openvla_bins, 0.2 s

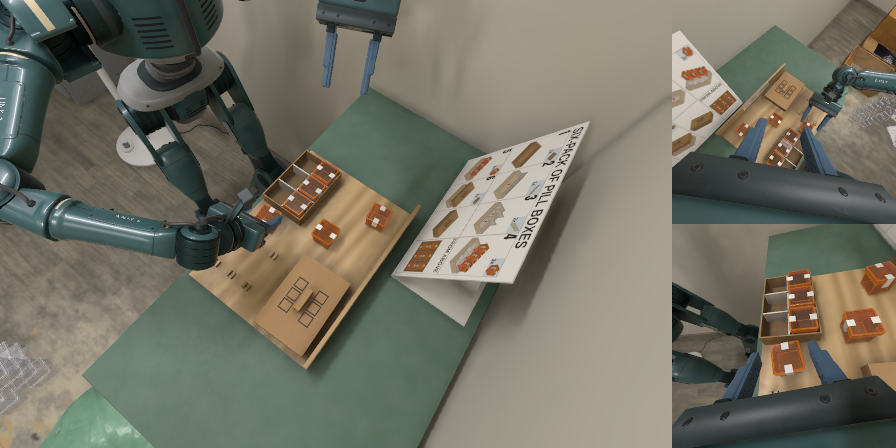R -160 -24 726, 30 -29 91, 88 45 -14, 65. L 15 -218 512, -17 90 41, -98 -19 1, 48. Camera 739, 8 -43 -90

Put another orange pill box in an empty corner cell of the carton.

128 129 140 128 127 126 150 128 128 128 128 128 128 111
